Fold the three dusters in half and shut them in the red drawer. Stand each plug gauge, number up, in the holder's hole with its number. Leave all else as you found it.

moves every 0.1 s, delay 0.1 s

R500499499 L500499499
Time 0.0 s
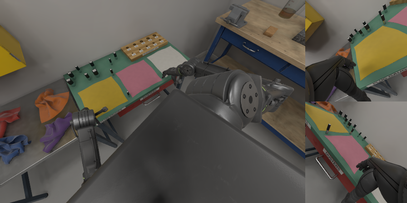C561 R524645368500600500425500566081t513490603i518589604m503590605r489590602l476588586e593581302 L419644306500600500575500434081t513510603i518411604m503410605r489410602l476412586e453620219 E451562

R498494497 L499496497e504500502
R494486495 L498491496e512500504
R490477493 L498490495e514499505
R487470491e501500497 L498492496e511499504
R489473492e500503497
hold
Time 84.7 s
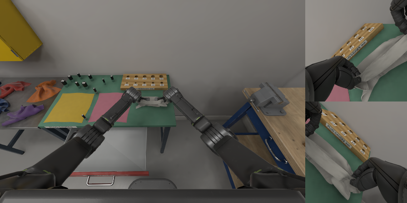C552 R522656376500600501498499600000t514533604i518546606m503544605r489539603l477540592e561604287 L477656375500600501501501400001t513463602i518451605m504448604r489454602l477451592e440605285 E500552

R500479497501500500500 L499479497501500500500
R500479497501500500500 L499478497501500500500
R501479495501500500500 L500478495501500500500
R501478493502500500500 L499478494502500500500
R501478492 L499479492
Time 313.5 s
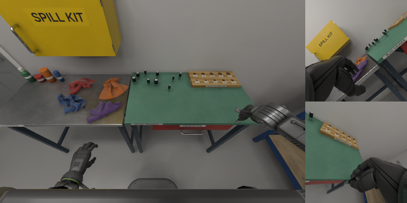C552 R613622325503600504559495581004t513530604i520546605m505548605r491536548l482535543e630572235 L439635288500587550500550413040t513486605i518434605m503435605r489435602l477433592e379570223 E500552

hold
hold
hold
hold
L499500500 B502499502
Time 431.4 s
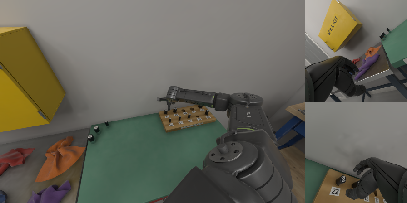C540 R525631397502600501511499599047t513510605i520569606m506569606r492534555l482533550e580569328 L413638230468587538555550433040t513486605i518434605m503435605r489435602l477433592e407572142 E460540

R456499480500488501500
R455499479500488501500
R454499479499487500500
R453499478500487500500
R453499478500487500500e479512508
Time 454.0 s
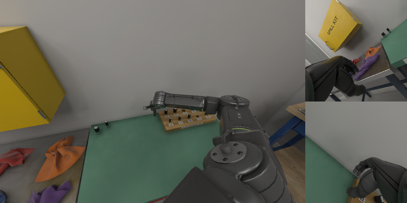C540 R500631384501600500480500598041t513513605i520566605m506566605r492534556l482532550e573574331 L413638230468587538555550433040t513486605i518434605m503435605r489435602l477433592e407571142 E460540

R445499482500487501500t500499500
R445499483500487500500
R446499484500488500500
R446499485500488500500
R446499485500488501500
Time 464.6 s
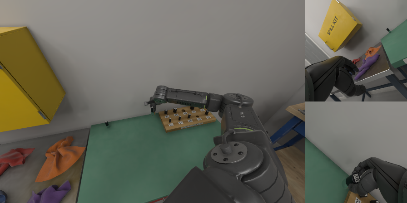C540 R501624386499600499476500597021t513522604i520556605m505555605r492536547l482535543e576571330 L413638230468587538555550433040t513486605i518434605m503435605r489435602l477433592e407572142 E460540

R547498517500514500500
R546498517500514500500
R546498518500514500500
R545498518500514500500
R544498517500513500500
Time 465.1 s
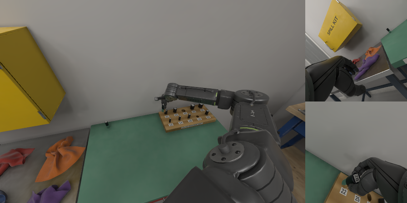C540 R519624393499600499494501600021t512522604i520556605m505555605r492536547l482535543e582565327 L413638230468587538555550433040t513486605i518434605m503435605r489435602l477433592e407572142 E460540

R544498516500513500500
R543498516500513500500
R542498515500512500500
R541498515500512499500
R540497515500512499500
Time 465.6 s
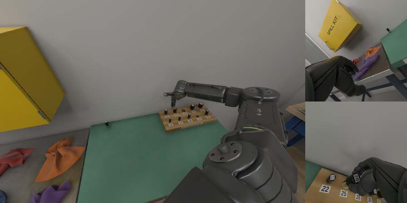C540 R535624399499600499511501599021t512522604i520556605m505555605r492536547l482535543e586561324 L413638230468587538555550433040t513486605i518434605m503435605r489435602l477433592e407572142 E460540

R539497515500512499500
R537498514500511500500
R535499513500511500500
R531503511501509500500
R525508508501508500500
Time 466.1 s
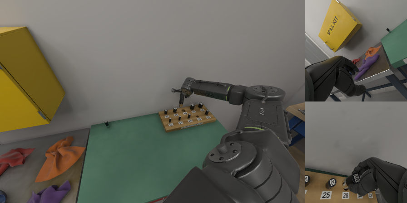C540 R550624405499600498526502597021t512522604i520556605m505555605r492536547l482535543e587559323 L413638230468587538555550433040t513486605i518434605m503435605r489435602l477433592e407572142 E460540

R518515505
R510521503
R505525501
R502527499
R501524498
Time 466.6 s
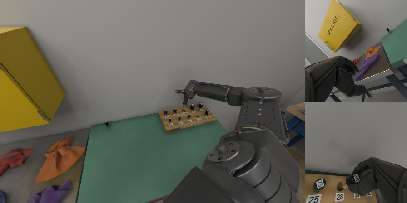C540 R556630408498600499532502595021t512522604i520556605m505555605r492536547l482535543e586561324 L413638230468587538555550433040t513486605i518434605m503435605r489435602l477433592e407572142 E460540

R500515498
hold
hold
hold
hold
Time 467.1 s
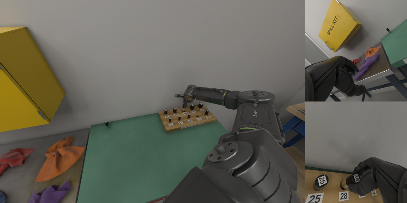C540 R557637408499600499532501595021t512522604i520556605m505555605r492536547l482535543e585564324 L413638230468587538555550433040t513486605i518434605m503435605r489435602l477433592e407572142 E460540

R500498499
hold
R500499499
R500499498501500500500
R500500497
R500500497502500499500
R500500497
hold
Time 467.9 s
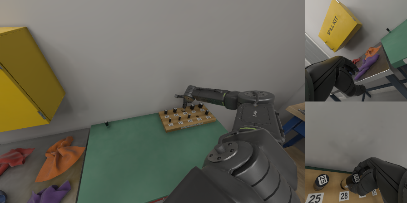C540 R557637408499600500532501595021t512522604i520556605m505555605r492536547l482535543e585564324 L413638230468587538555550433040t513486605i518434605m503435605r489435602l477433592e407572142 E460540

R500499498501500500500
hold
hold
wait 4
R499497498t501516496i498489497m501493498
hold
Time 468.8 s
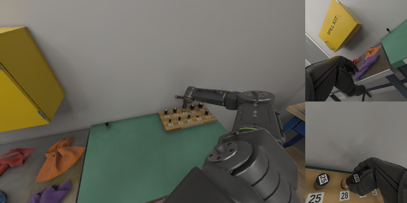C540 R557638407499600501532499595021t512522604i520556605m505555605r492536547l482535543e585564324 L413638230468587538555550433040t513486605i518434605m503435605r489435602l477433592e407572142 E460540

hold
hold
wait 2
R500499499
R500500499
R500501499
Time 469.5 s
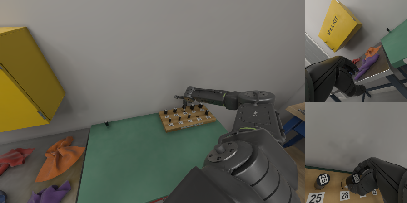C540 R556638407499600501532499595021t512522605i520555605m506555605r492536547l482535543e585564324 L413638230468587538555550433040t513486605i518434605m503435605r489435602l477433592e407572142 E460540

R500501498
R500501498
R500501498
R500502499t503517495i498490497
R500502499
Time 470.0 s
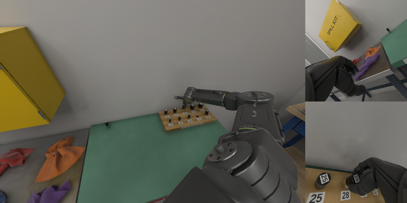C540 R556639407499600501532499595021t512522605i520555605m506555605r492536547l482535543e585565324 L413638230468587538555550433040t513486605i518434605m503435605r489435602l477433592e407572142 E460540

hold
R500500498
hold
hold
hold
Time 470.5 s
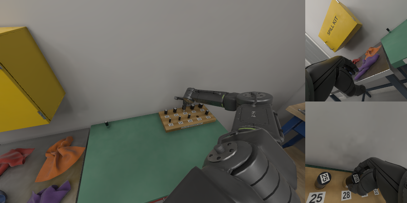C540 R556640407499600501532499595021t513521605i519556605m506555605r492536547l482535543e584565324 L413638230468587538555550433040t513486605i518434605m503435605r489435602l477433592e407572142 E460540

R500499499
R500501499
R500502499
R500503499
R500504499e497500503
R500504498
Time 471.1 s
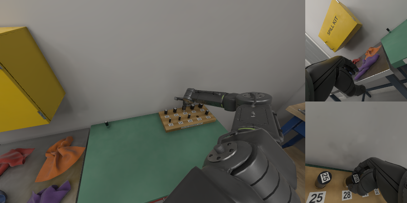C540 R556641407499600501532499595021t513521605i519556605m506555605r492536547l482535543e584566325 L413638230468587538555550433040t513486605i518434605m503435605r489435602l477433592e407572142 E460540

R500503499
R500502498
R500501499
hold
hold
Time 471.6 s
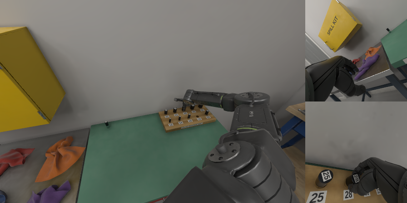C540 R556643407499600501532499595021t513521605i519556605m506555605r492536547l482535543e583566325 L413638230468587538555550433040t513486605i518434605m503435605r489435602l477433592e407572142 E460540

hold
R500499498t501513497i499493498m499495498
Rt500505499i500498499m500498499
Rt500499500i500501500m500501500
Rt500499500i500501500m501501500
Rt500498500i500501500m500502500
Rt500498500i500502500m500502500
Rt500495500i499505500m500506500r500499501l500499501
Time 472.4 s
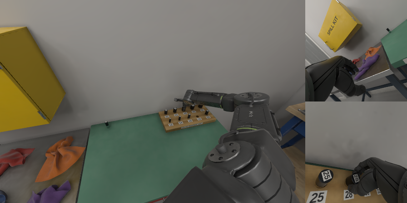C540 R556643407499600501532499595026t513520605i520558606m506557606r492536547l482535543e583566325 L413638230468587538555550433040t513486605i518434605m503435605r489435602l477433592e407572142 E460540

Rt500495500i500507500m500507500l500500502
Ri500505500m500505500r500498505l500499503
Ri501502500r500499504l501498504
Rr499500504l501498504
Rm499500500r500499504l500500502
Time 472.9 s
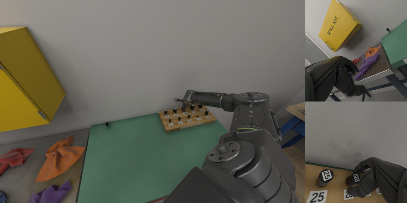C540 R556643407499600501532499595038t513515605i520565606m506564606r492534551l482534546e583566325 L413638230468587538555550433040t513486605i518434605m503435605r489435602l477433592e407572142 E460540

Rr500499504l500500501
Rl500500501
hold
Rl500500501
Rl500500501
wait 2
R500489499
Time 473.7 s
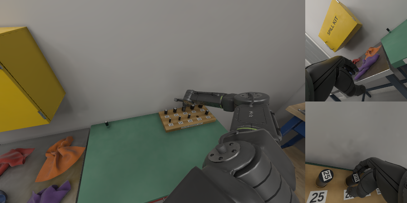C540 R556643407499600501532499595038t513514605i520565606m505564606r492534555l482533550e583566325 L413638230468587538555550433040t513486605i518434605m503435605r489435602l477433592e407572142 E460540

R500480499
R499471499
R497469498t500503500i500497500m500497500
R492471496500498500500t500505499i499497499m500497499
R485477493500497500500t500502500i500497500m500498500
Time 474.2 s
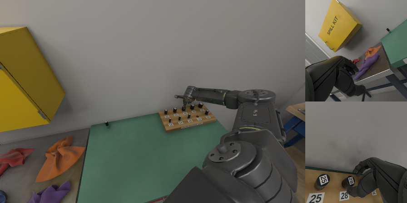C540 R556636407499600501532499595035t513515605i520563606m505563606r492534555l482533550e585563325 L413638230468587538555550433040t513486605i518434605m503435605r489435602l477433592e407572142 E460540

R476484490500494500500i500499500
R468491487500493500500
R462496485500491500500
R459498484499491500500
R457499483499490500500
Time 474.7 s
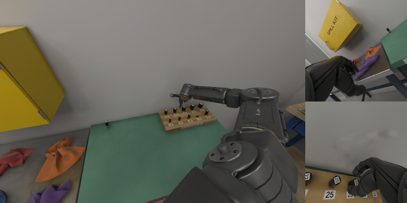C540 R546631404499600501525499597033t513517605i520562605m505562606r492534555l482533550e586561324 L413638230468587538555550433040t513486605i518434605m503435605r489435602l477433592e407572142 E460540

R456499483499490500500
R454499482500489500500
R453499481500489500500
R451499481500489500500
R451499481500489500500
